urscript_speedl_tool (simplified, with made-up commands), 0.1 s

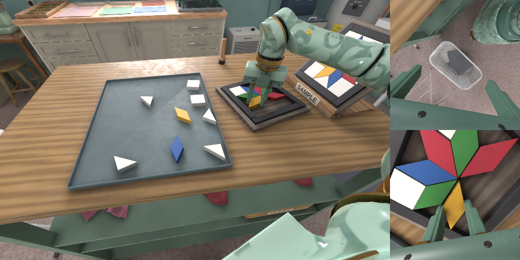R 203 345 442, 1 100 0, 94 -1 -34, 32. L -378 229 -44, 0 100 1, 68 1 -73, 110. Base. Head -28 48. Camera 1310, 0 74 67, 100 0 0

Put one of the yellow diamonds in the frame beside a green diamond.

right: speedl(in_tool([0.013, -0.014, 0.004, 0.02, 0.07, 0.09]), a=5)
right: rq_move(255)
left: speedl(in_tool([0.000, 0.000, 0.000, 0.00, 0.00, 0.00]), a=5)
left: rq_move(0)
set_base([0.000, 0.000, 0.00])
set_head([0.00, 0.00])
